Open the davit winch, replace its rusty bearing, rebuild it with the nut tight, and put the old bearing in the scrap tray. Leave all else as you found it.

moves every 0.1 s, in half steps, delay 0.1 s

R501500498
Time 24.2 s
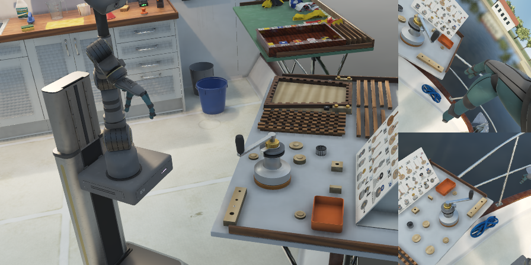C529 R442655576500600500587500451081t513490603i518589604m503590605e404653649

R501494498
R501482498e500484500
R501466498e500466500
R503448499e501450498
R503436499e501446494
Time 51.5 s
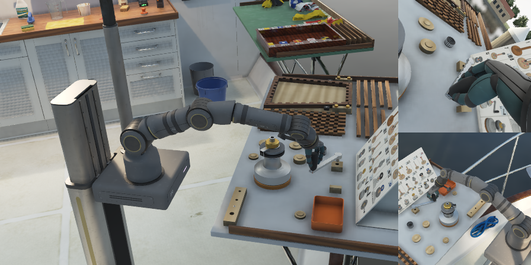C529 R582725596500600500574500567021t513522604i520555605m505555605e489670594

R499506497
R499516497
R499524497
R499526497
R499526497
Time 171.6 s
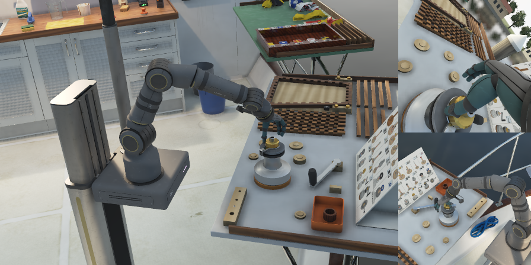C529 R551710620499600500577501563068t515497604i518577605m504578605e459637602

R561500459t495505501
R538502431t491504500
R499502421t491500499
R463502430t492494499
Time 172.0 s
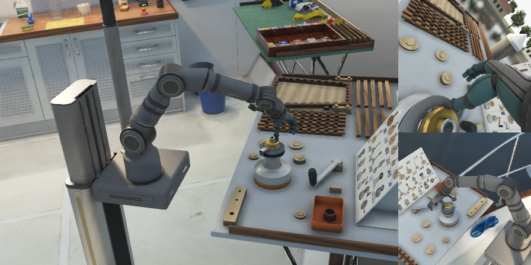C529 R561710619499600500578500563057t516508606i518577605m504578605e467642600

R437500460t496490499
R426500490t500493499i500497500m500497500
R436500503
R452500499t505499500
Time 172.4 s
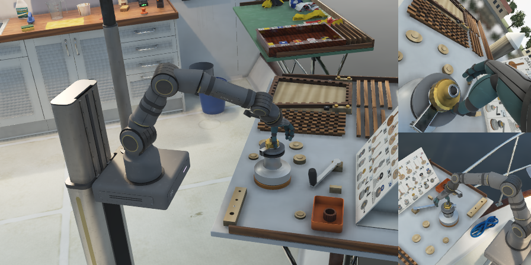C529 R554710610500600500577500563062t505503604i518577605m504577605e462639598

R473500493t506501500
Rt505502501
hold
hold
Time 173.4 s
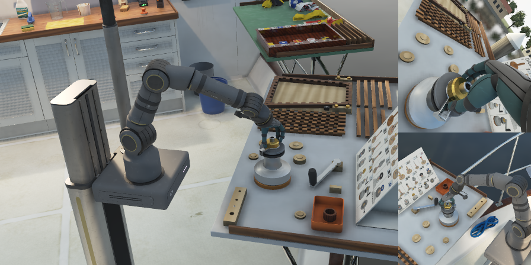C529 R548710610500600500577500563053t513507605i518572605m504573605e457636599

R501500498500446500500i500502500
R501500498500434500500
R501500498500430500500
R501500498502428501500
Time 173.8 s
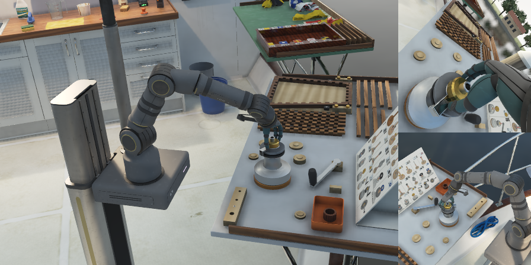C529 R548710610500600500556500583056t512505604i518573605m504574605e461639596

R499500497502440501500
R499500497502462501500
hold
hold
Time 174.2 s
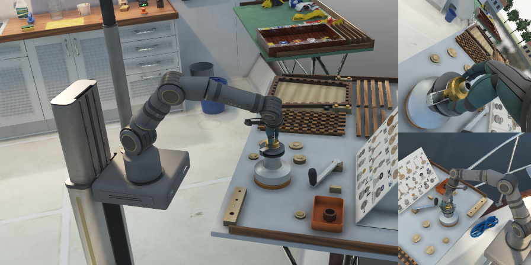C529 R548710610499600500528500596056t512505604i518573605m504574605e468645592

Rt500505500i500495500m500495500
hold
Rt500505500i500495500m500495500
Rt500505500i500495500m500495500
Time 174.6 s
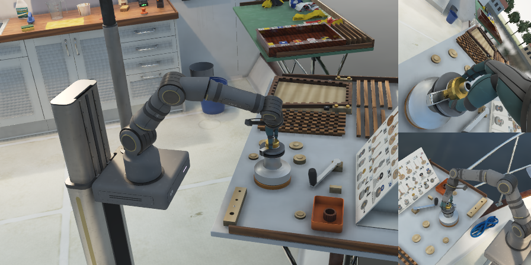C529 R548710610500600500527500596048t513509604i518569605m504570605e468645592

Rt500504500i500495500m500495500
Rt500499500i500498500m500495500
Rt500504500i500497500m500498500
Rt501516498i500491499m500496499
Rt502526495i500484497m500493498
Rt502528493i499483496m500491497
R500498500500514500500t502528493i499481496m500489497
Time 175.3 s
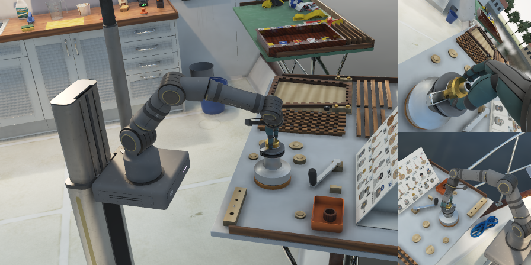C529 R548710610500600500528500596041t513513605i518566605m504566606e468645592

R500498500500540500500
R500498500500564500500i499481496
R501498498498578499500
R501498498500584500500
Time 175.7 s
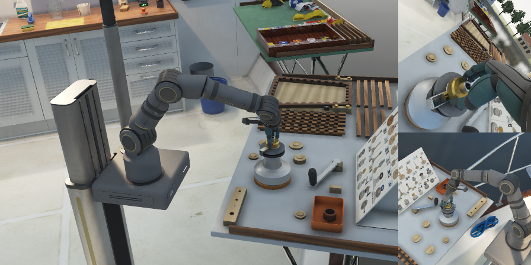C529 R548710610499600500543500590040t512513605i518565605m503565605e465642593

R501498498500586500500
R501498498500586500500
R501498498500584500500
R499498497498584499500
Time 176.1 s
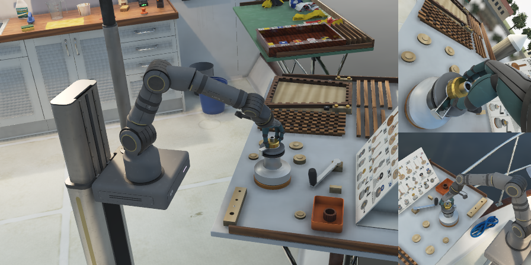C529 R548710610499600500580501560040t512513605i518565605m503565605e457636600

R499498497498584499500
R499498497500584500500
R499498497500584500500
R498498499500584500500
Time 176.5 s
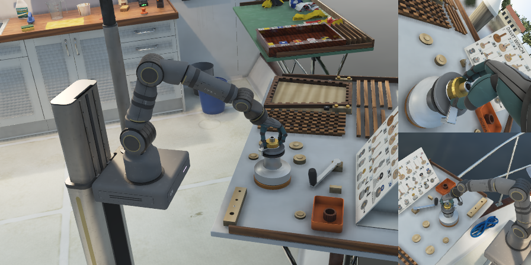C529 R548710610499600500599501517040t512513605i518565605m503565605e451633607

R498498499500586500500t504528492
R499498497498586499500
R499498497498588499500
R499498497498586499500
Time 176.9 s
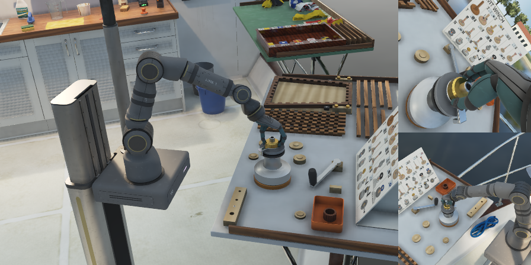C529 R548710610499600501596501471040t511514604i518566605m503566605e450633612

R499498497498588499500
R499498497497588501500
R497498497497588501500t508527492
R497498497499588502500
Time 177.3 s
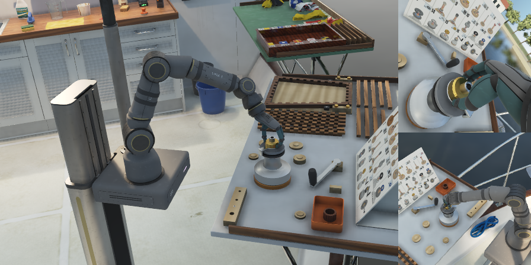C529 R548711610500600501571500430039t508514604i518565605m504566605e455635616

R497498497500588500500t511527493
R497498497500574500500
R497498497499548502500t514528493m500488497
hold
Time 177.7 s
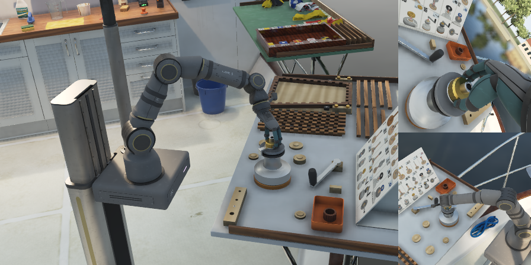C529 R548711610500600500532500405039t505514604i520565606m504566605e463639621

R496496498t518528493
hold
Rt520528492i496481495m499488497
R496498498502508501500
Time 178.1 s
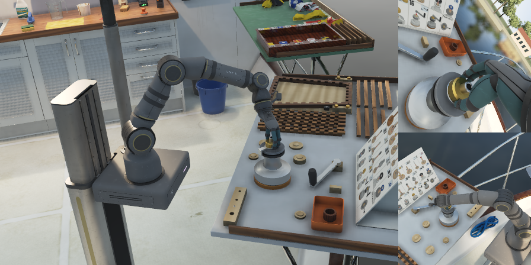C529 R548711610500600500524500403039t504514604i520565606m504566605e465641622

R496498498502528501500t521529492
R496498498500546500500
R498498499500544500500
R500498500500530500500
